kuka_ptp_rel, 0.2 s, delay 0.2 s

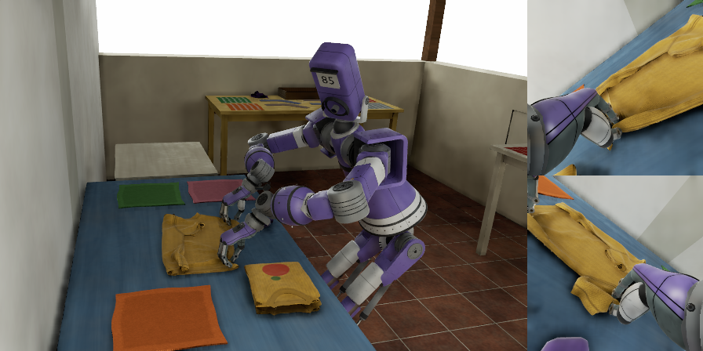R joints 92 46 -85 128 25 -84 83, 468 -102 815, 4 0 -100, 100 0 4, 1, tips 16 42 122, 21 58 125, 4 57 124, -13 54 122. L joints 114 55 -107 116 34 -60 82, 534 183 814, 6 0 -100, -100 0 -6, 0, tips 16 -43 122, 21 -57 124, 4 -55 124, -12 -53 122. Torso joints 370. Base. Camera 824 1482 1560, -27 -91 -32, -96 27 5

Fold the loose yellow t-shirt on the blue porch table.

R: PTP_REL {A1 1.51, A2 0.05, A3 1.67, A4 0.42, A5 3.20, A6 -1.15, A7 -1.15}
R: GRIP(0.0)
R: SET_index({index_x 0.7, index_y -1.1, index_z -0.2})
L: PTP_REL {A1 1.28, A2 0.17, A3 0.52, A4 0.26, A5 2.97, A6 -0.82, A7 -1.52}
L: SET_ring({ring_x 0.0, ring_y 1.1, ring_z 0.0})
